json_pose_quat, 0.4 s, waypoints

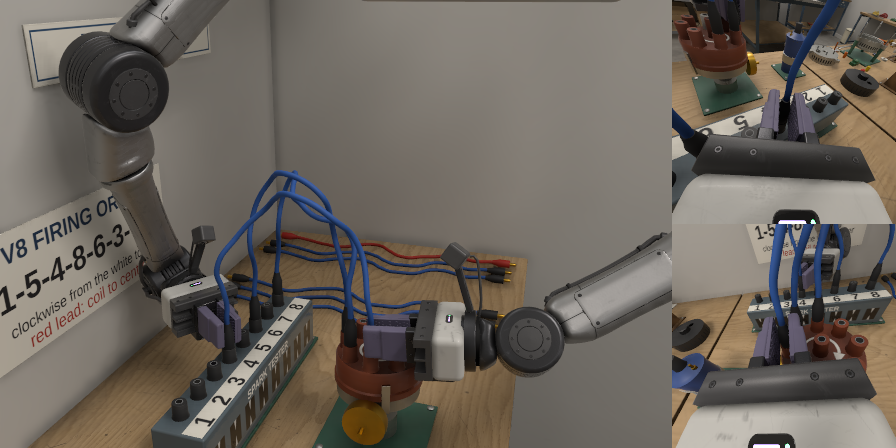R -210 93 170, -1 100 -8, 100 1 0, 14. L -170 305 128, -63 -77 -8, -77 63 0, 14. Base. Camera -857 -17 560, 91 22 -35, 24 -97 0
{"right": {"position": [-0.210, 0.093, 0.170], "rotation": [0.482, -0.516, -0.524, -0.476], "gripper": 0.014}, "left": {"position": [-0.170, 0.305, 0.128], "rotation": [0.611, 0.315, -0.665, 0.290], "gripper": 0.014}, "base": [0.000, 0.000, 0.000]}

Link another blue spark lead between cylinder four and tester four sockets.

{"right": {"position": [-0.210, 0.093, 0.169], "rotation": [0.480, -0.518, -0.526, -0.474], "gripper": 0.029}, "left": {"position": [-0.170, 0.304, 0.126], "rotation": [0.609, 0.317, -0.668, 0.288], "gripper": 0.029}}
